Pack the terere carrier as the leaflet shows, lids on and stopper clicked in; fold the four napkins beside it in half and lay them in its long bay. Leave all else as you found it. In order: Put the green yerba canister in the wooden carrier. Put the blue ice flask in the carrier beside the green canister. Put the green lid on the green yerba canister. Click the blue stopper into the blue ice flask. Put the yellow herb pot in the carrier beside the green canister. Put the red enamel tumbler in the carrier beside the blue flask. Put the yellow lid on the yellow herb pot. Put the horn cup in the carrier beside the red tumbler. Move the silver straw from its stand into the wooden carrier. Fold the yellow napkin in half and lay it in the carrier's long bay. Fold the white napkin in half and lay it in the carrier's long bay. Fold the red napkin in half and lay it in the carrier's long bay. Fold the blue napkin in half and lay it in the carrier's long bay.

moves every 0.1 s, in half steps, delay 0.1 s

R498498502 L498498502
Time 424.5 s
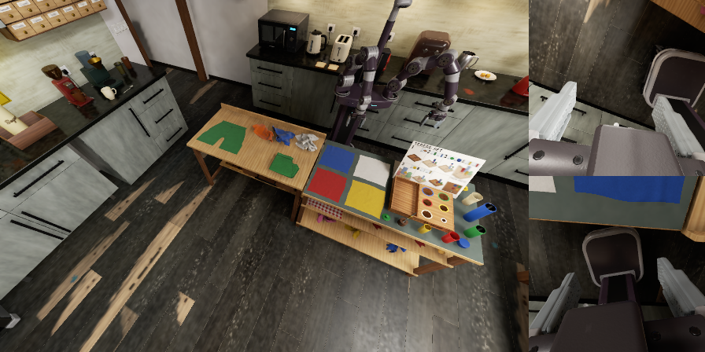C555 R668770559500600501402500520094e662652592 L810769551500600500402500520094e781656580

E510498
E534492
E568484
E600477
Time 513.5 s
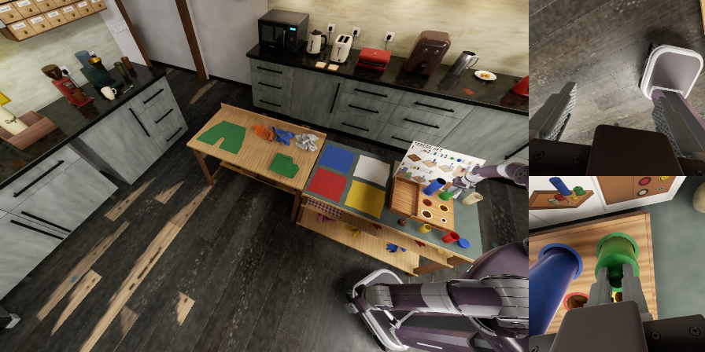C555 R800793416500600500589500455016e785683372 L586739262500600500588500547094e629628258

hold
R501502497498500501524
hold
hold
hold
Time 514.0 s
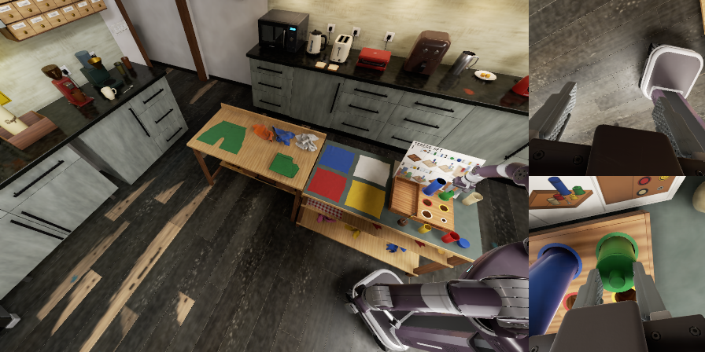C555 R800793415500600500589500455040e785684372 L586739262500600500588500547094e629628258

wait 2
R499490498
R499476498
R501458497
R502450493500500500538
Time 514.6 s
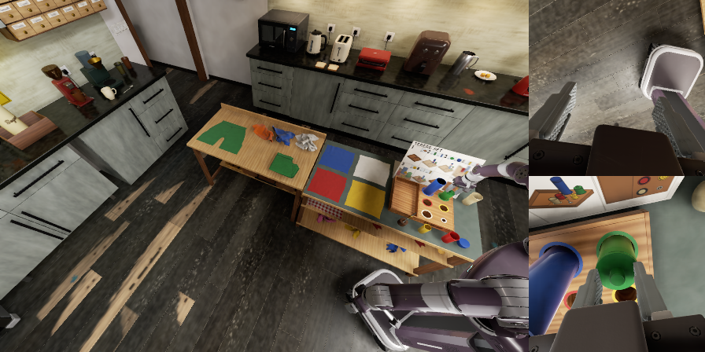C555 R800791416500600500589500455040e785681372 L586739262500600500588500547094e629628258

R502454478
R504468460
R508484441
R509494428
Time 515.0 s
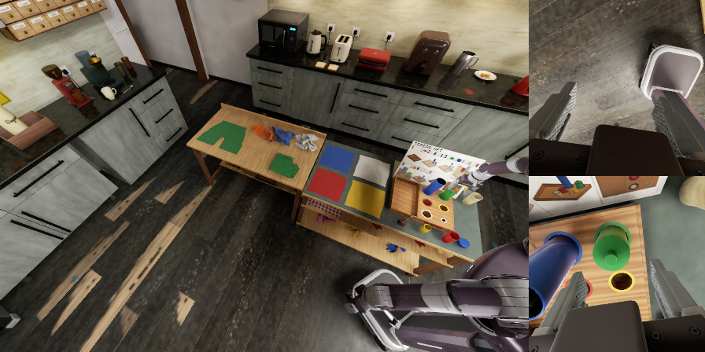C555 R800783411500600500589500455078e786670372 L586739262500600500588500547094e629628258

R508500420
R509500417
R509500417
R510502419500502500500
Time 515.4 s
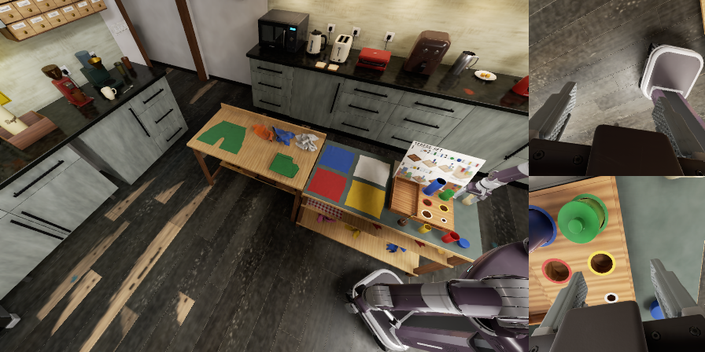C555 R802782396500600500589500455078e790662368 L586739262500600500588500547094e629628258

R507504423500504500500
R502504426500510500500
R495508431498518501500
R491512437498526501500
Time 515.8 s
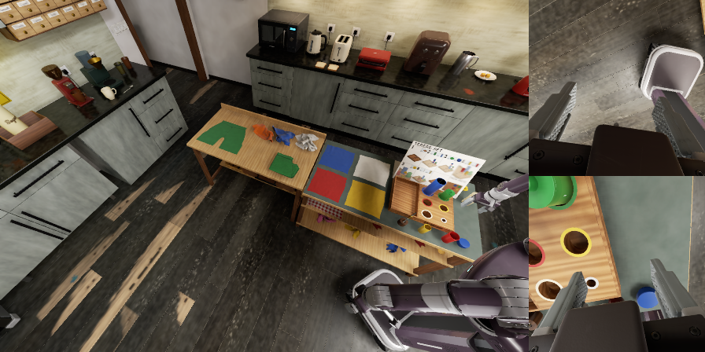C555 R803783379500600501587500451078e795658364 L586739262500600500588500547094e629628258

R488514440500530500500
R487514443500530500500
R486516441500530500500
R486514441500532500500
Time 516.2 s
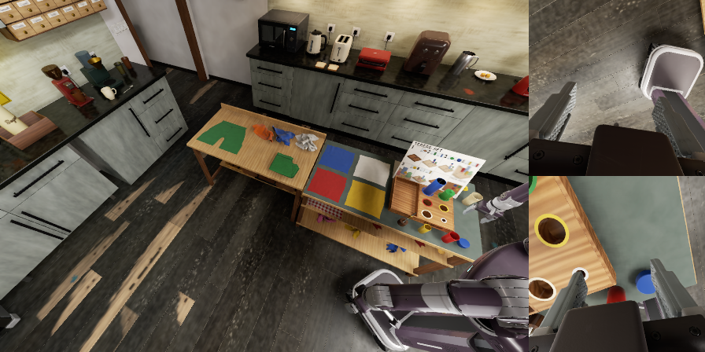C555 R801786367500600500576500435078e798659362 L586739262500600500588500547094e629628258

R486514441500532500500
R487514443500530500500
R486516441498530501500
R486516441498532501500
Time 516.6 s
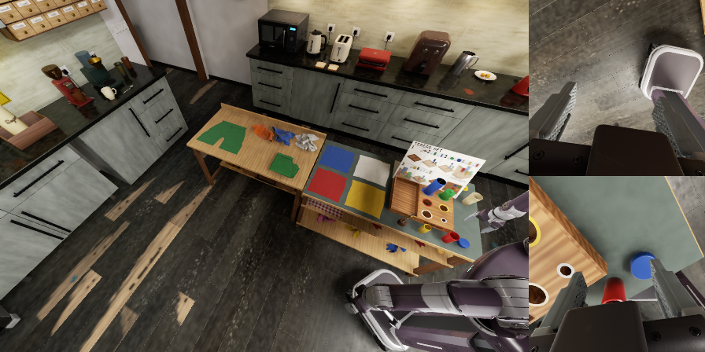C555 R798789355500600500559500419078e801662359 L586739262500600500588500547094e629628258

R487514443500532500500
R488514445500530500500
R489512453500524500500
R492508467500518500500
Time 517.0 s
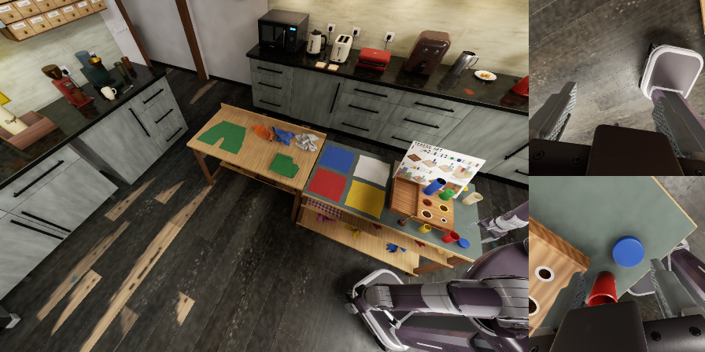C555 R795793343500600500538500408078e805667355 L586739262500600500588500547094e629628258

R497504482
hold
hold
R500498500
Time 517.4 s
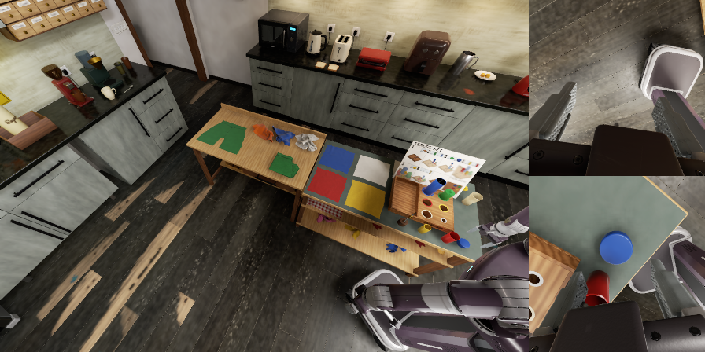C555 R794794338500600500531500405078e808670353 L586739262500600500588500547094e629628258

R500500500
R499510498
R499522498
R500536500
R500546500
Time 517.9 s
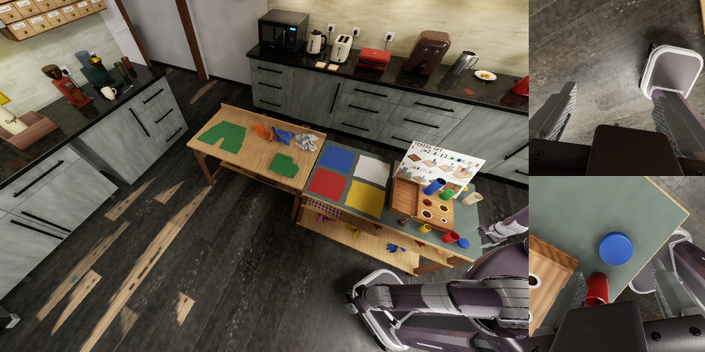C555 R794796338500600500531500405078e808672353 L586739262500600500588500547094e629628258

R500552500
R497552499
R497552499
R500550500
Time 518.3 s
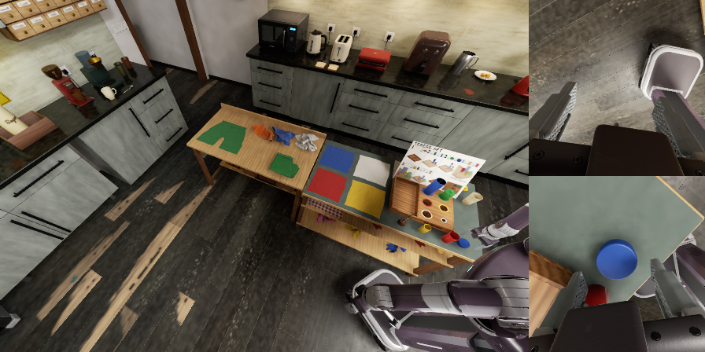C555 R794807338500600500531500405078e807683353 L586739262500600500588500547094e629628258

R500540500
R500528500
R500514500
hold
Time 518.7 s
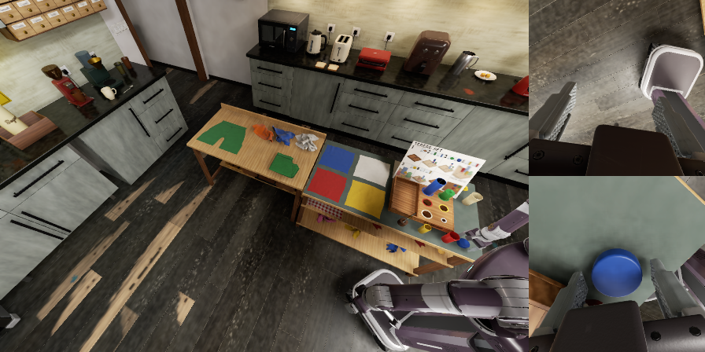C555 R794816338500600500531500405078e806692353 L586739262500600500588500547094e629628258

hold
R499498498500500500460
R499498498500500500460
R500498500500500500460
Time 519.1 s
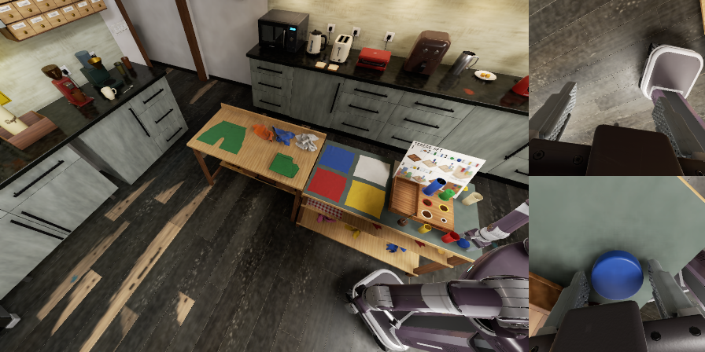C555 R794817338500600500531500405058e806692353 L586739262500600500588500547094e629628258

R500500500500500500490
R500500500500500500490
R500498500500500500490
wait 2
R501500497
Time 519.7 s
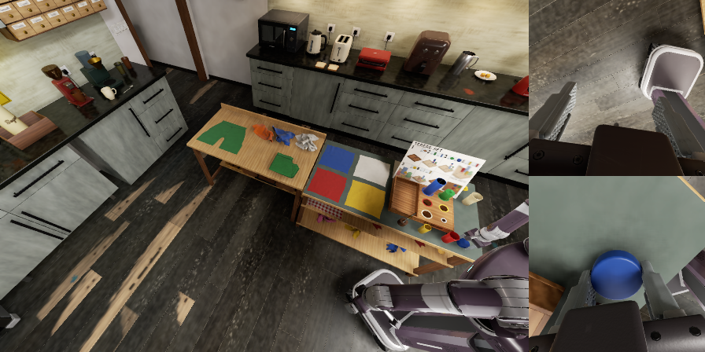C555 R794817339500600500531500405055e806692353 L586739262500600500588500547094e629628258

hold
hold
hold
R500484500
R500468500
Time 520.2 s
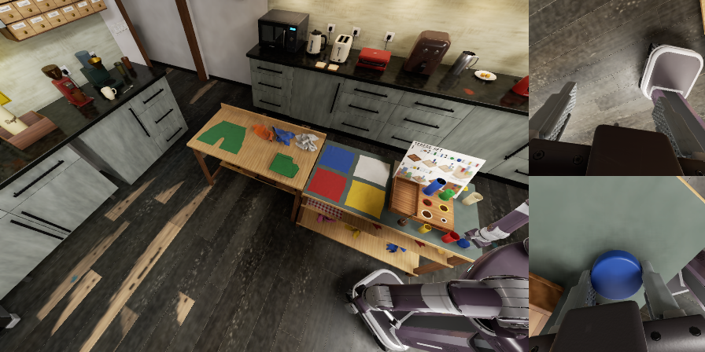C555 R794817338500600500531500405055e806692353 L586739262500600500588500547094e629628258

R499452498
R499440498
R499434498
R501434502
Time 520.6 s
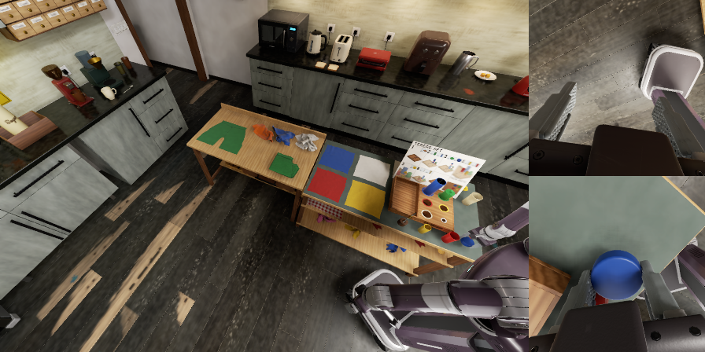C555 R794808338500600500531500405055e807683353 L586739262500600500588500547094e629628258

R498438511
R496442523
R494450541
R491456557
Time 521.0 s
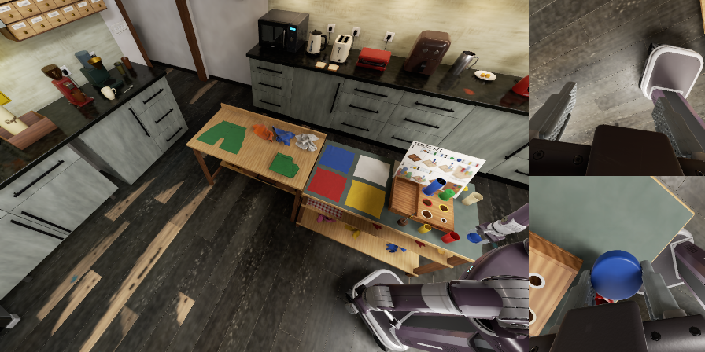C555 R794794341500600500531500405055e805670355 L586739262500600500588500547094e629628258

R491460566
R491460567
R491460567
R491460567503500501500
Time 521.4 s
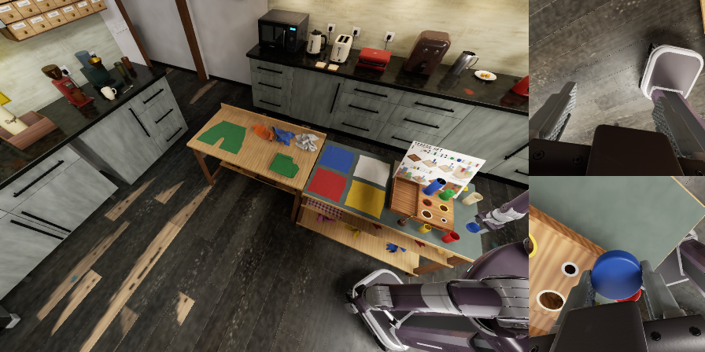C555 R792786354500600499531499405055e796659361 L586739262500600500588500547094e629628258

R491460566
R491460566
R492460565
R493460567
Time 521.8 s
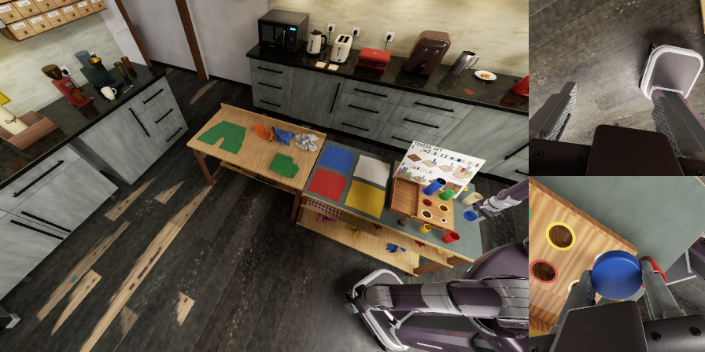C555 R790777368500600500531500405055e788650363 L586739262500600500588500547094e629628258

R491460566
R490462564500498500500
R490470559500492500500
R490478553501486502500
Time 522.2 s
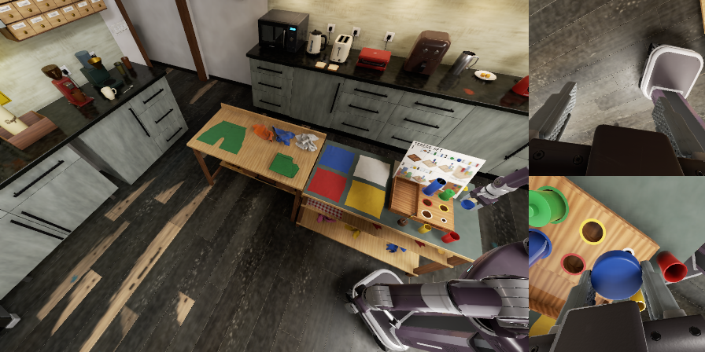C555 R788769382500600500531500405055e782645365 L586739262500600500588500547094e629628258

R490486547501480502500
R490494542502474499500
R491498540502470499500
R491498538500468500500
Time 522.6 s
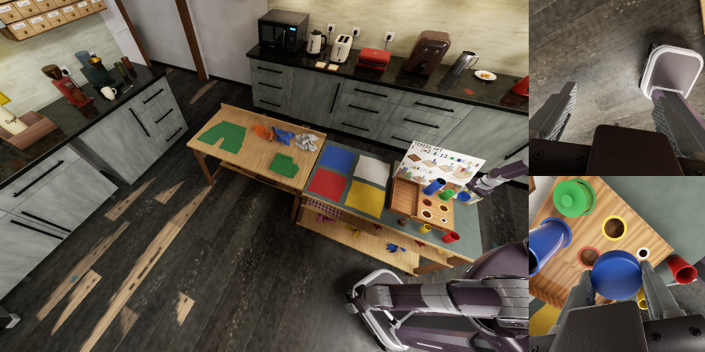C555 R786766393500600500545500411055e778645367 L586739262500600500588500547094e629628258

R489498538500468500500
R489498538500470500500
R491498538503470501500
R490498536503470501500
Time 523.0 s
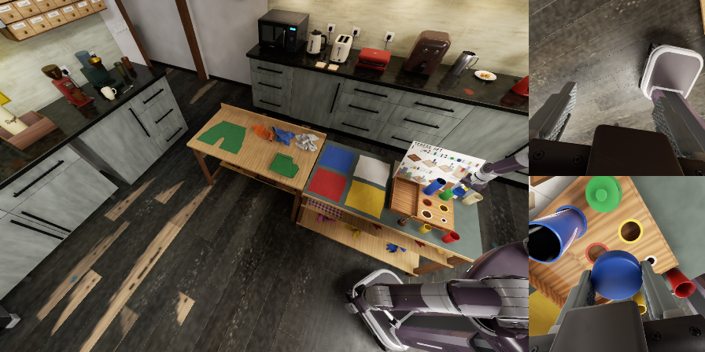C555 R784766402500600499564499423055e775648369 L586739262500600500588500547094e629628258

R491498538502470499500
R491498538500470500500
R491498538500470500500
R491498538502472499500
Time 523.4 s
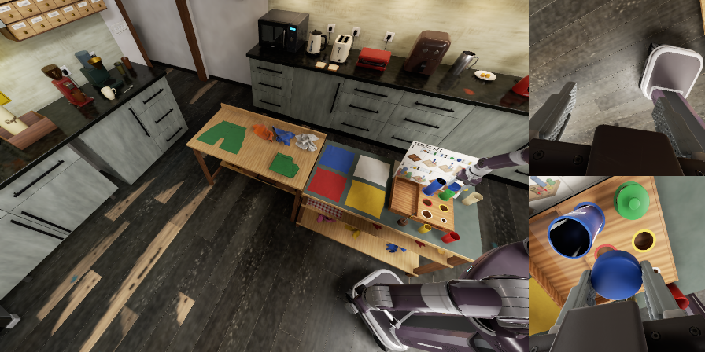C555 R782766410500600500580500440055e773652371 L586739262500600500588500547094e629628258

R491500538502478499500
R491502540501486502500
R492506541501492502500
R493508539
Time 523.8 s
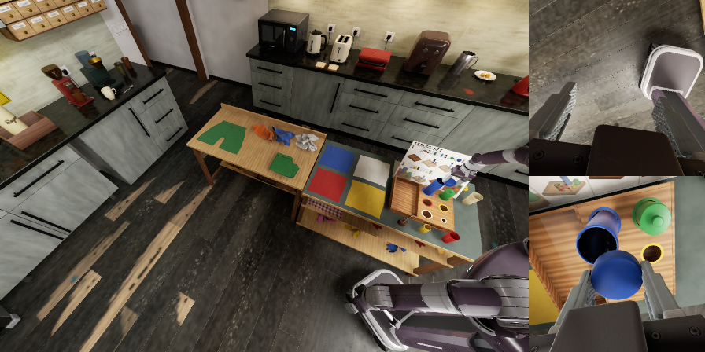C555 R780767419500600499588500453055e772657373 L586739262500600500588500547094e629628258

R495506532502500499500
R498504522
R498500511
hold
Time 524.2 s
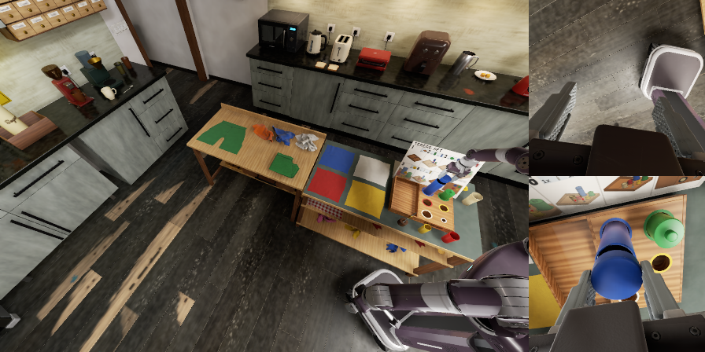C555 R778769426500600500589500455055e770665375 L586739262500600500588500547094e629628258

hold
R501498497
hold
hold
hold
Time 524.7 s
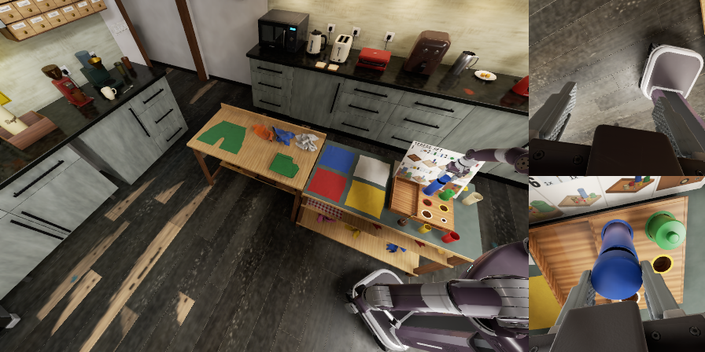C555 R778769427500600500589500454055e770665375 L586739262500600500588500547094e629628258

R502498499
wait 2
R501498497
hold
R501500497
R500502496
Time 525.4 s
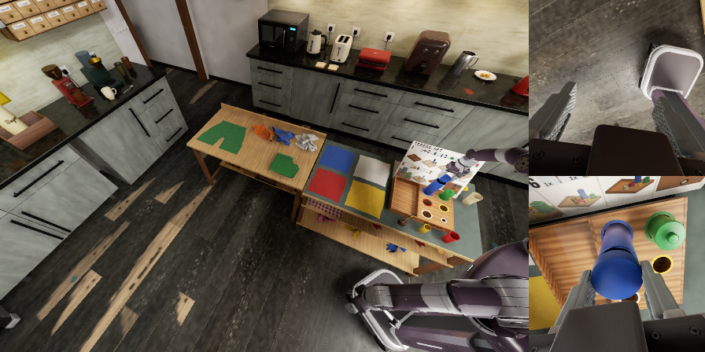C555 R778769427500600500589500454055e770665375 L586739262500600500588500547094e629628258

R500506496
R500508496
R500510494
R500510496
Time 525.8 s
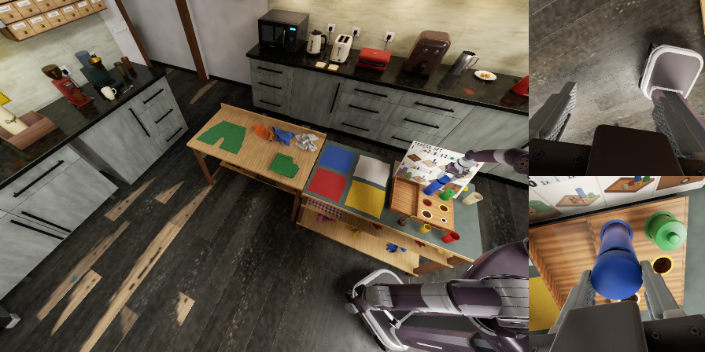C555 R778771426500600500589500454055e770666375 L586739262500600500588500547094e629628258

R501510497
R499508498
R499508498
R501510497
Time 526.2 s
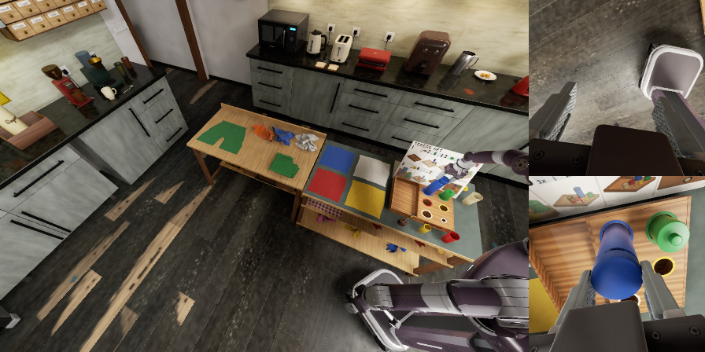C555 R778773426500600500589500454055e770668376 L586739262500600500588500547094e629628258

R501510497
R501508497
R499510498
R502514499
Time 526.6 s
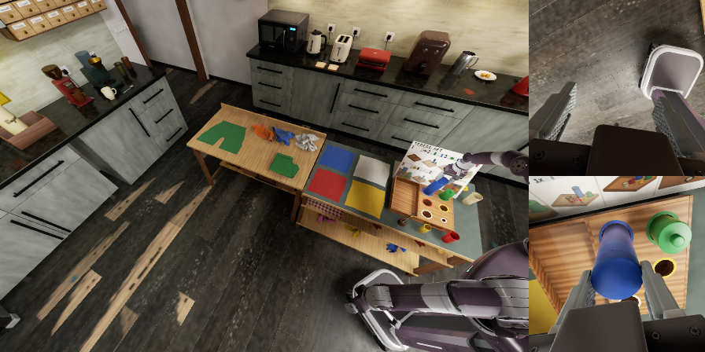C555 R778775426500600500589500454055e770670376 L586739261500600500588500547094e629628258

R502518499
R502518499
R501520497
hold
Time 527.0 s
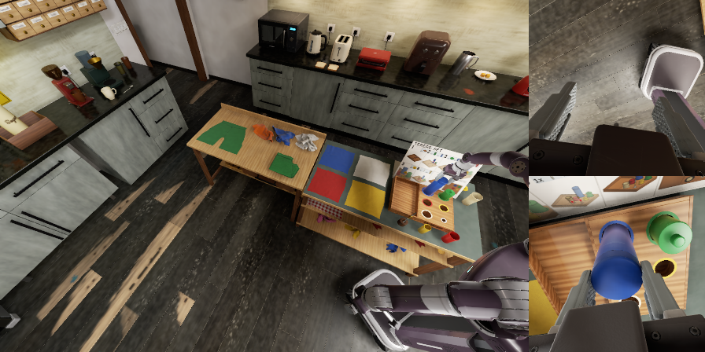C555 R778775426500600500589500454055e770671376 L586739261500600500588500547094e629628258

hold
R502512499
R502506499
R502498499
R501492497
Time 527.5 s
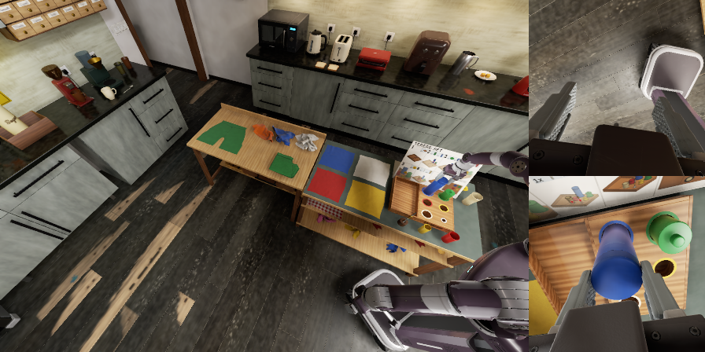C555 R778775426500600500589500454055e770671376 L586739261500600500588500547094e629628258

R501490497
hold
hold
hold
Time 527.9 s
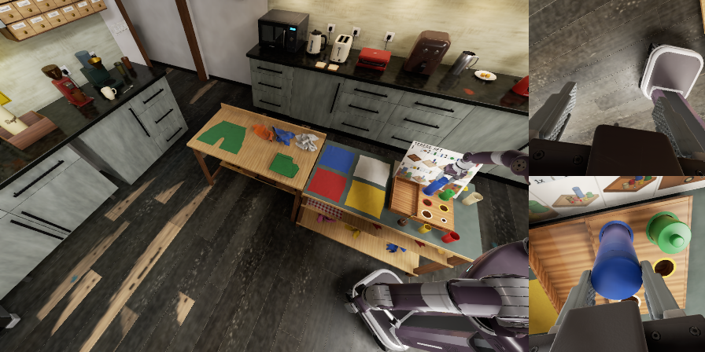C555 R778774426500600500589500455055e771669376 L586739262500600500588500547094e629628258

hold
R500502500
R500506500
R499504498
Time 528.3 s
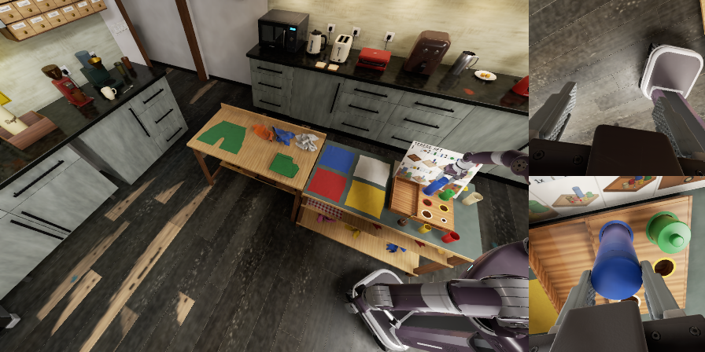C555 R778774426500600500589500454055e770669376 L586739262500600500588500547094e629628258

hold
hold
hold
R501502497500500500521
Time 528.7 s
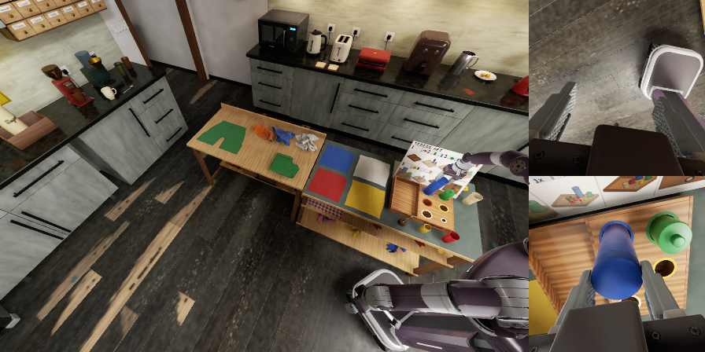C555 R778775426500600500589500454055e770670376 L586739262500600500588500547094e629628258

hold
hold
hold
hold
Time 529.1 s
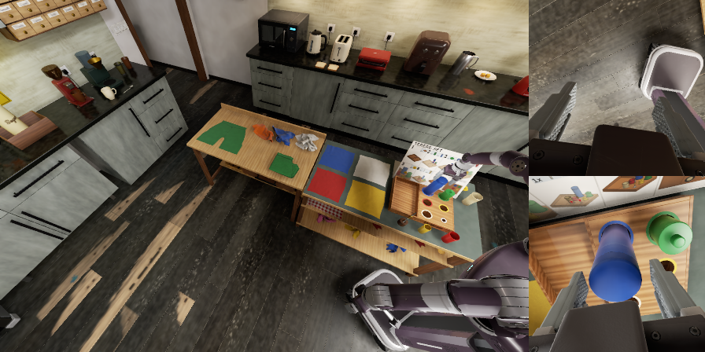C555 R778775426500600500589500454076e770670376 L586739262500600500588500547094e629628258

hold
R502486499
R499476498
R498466494
R494464485500500500490
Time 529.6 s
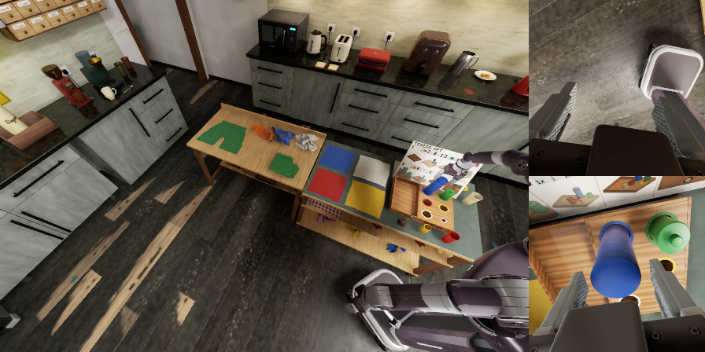C555 R778773426500600500589500454076e770668376 L586739262500600500588500547094e629628258

R484470470
R475482452
R468494437
R464500432
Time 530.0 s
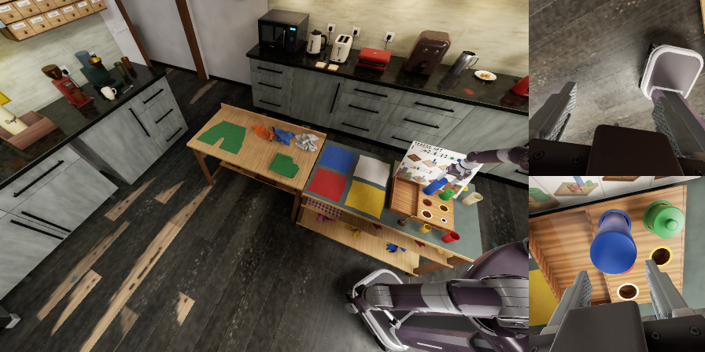C555 R775767420500600501589500455066e769658374 L586739262500600500588500547094e629628258

R463506431
R465512430
R465520430
R466524432
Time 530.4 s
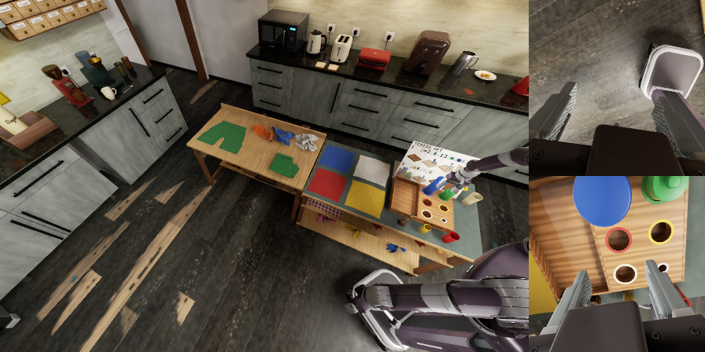C555 R767769406500600501589500454066e764651371 L586739262500600500588500547094e629628258

R466526434
R466524434
R466524432
R466524434
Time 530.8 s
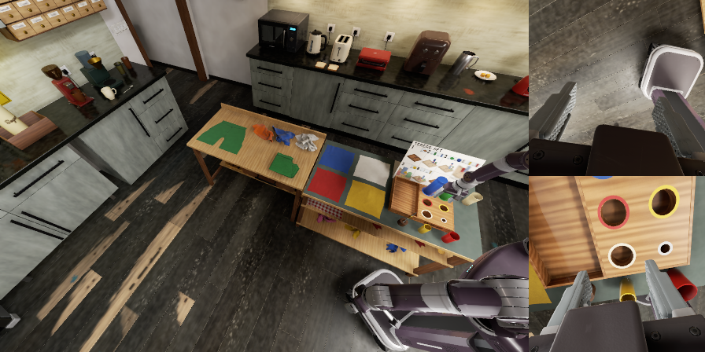C555 R760774392500600500589500454066e759650370 L586739262500600500588500547094e629628258

R466526434
R466526434
R466524434
R468526433
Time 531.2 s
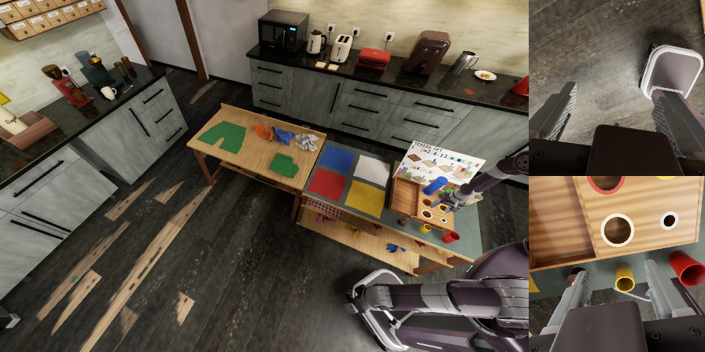C555 R752780378500600500589500454066e753653370 L586739262500600500588500547094e629628258

R470528438
R474532448
R481540462
R488546475
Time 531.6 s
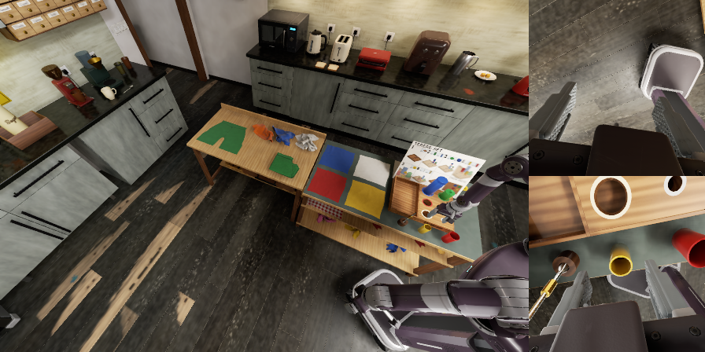C555 R746786365501600500589500454066e745659369 L586739262500600500588500547094e629628258

R494540483
R498528488
R500514494
hold
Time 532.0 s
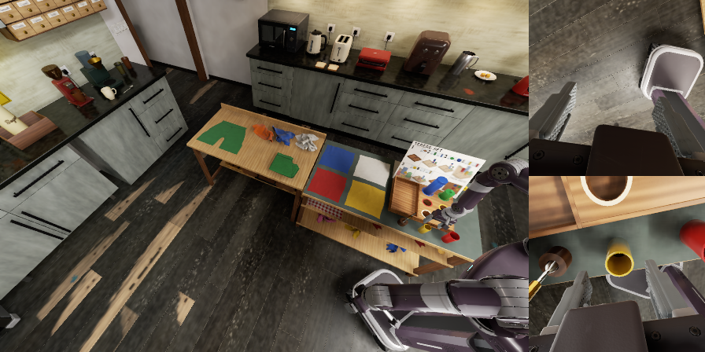C555 R744795361500600500589500454066e742668369 L586739262500600500588500547094e629628258

R501498497
Re500500513
hold
hold
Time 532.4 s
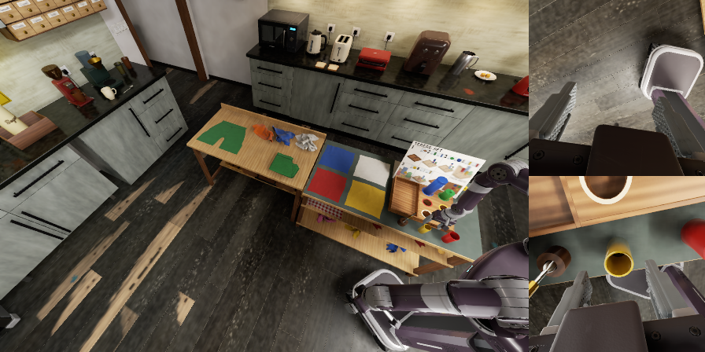C555 R743795361500600500589500455066e741669370 L586739262500600500588500547094e629628258

hold
R501518497
R501536497
R501544497
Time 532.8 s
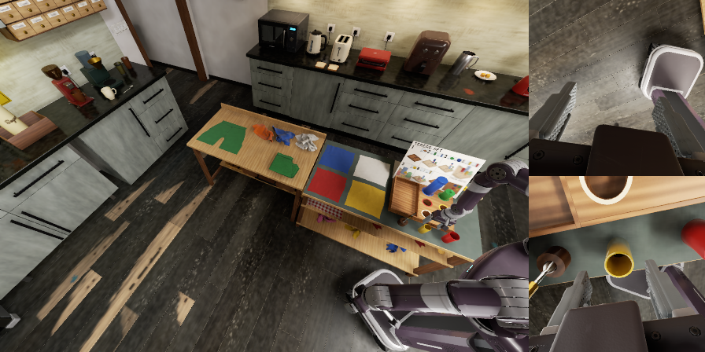C555 R743797361500600500589500454066e741670370 L586739262500600500588500547094e629628258

R501544497
R500544496
R500540496
R501524497
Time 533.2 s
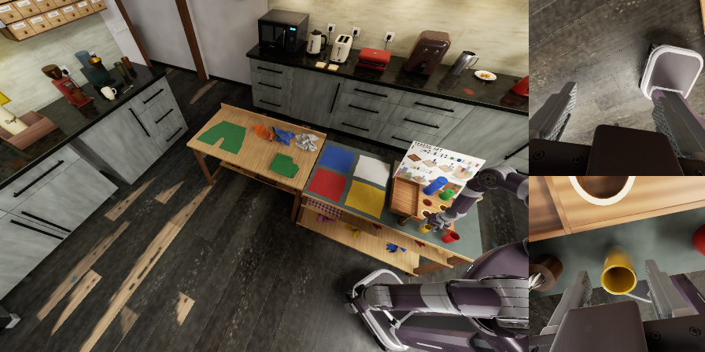C555 R743807360500600500589500454066e741680370 L586739262500600500588500547094e629628258

R502508499
hold
hold
R502498499500500500494
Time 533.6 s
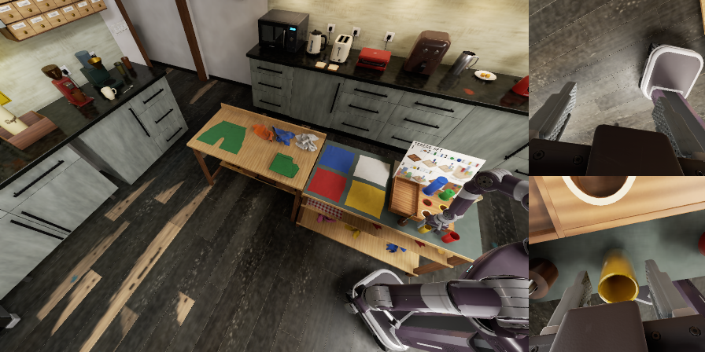C555 R743810360500600500589500454066e741684370 L586739262500600500588500547094e629628258

hold
R502498499500500500494
hold
R501500497500500500494
